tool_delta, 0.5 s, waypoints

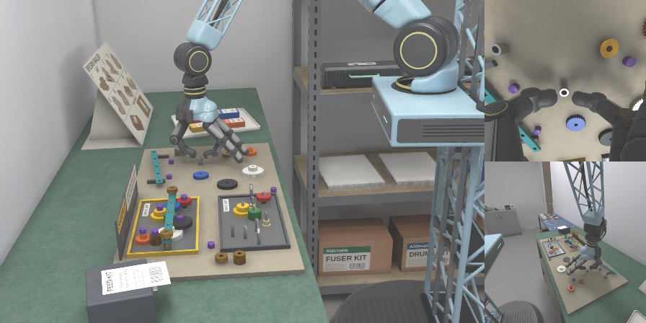R -139 601 1548, 1 100 -1, 97 -2 -24, 20, tips 0 -24 157, 30 122 159, 0 20 159, -30 122 159. Base. Camera 639, -1 37 93, 100 3 0

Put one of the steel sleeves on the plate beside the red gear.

R500500504500500500498t500502500i500503498m500499501r500502498 B500500500
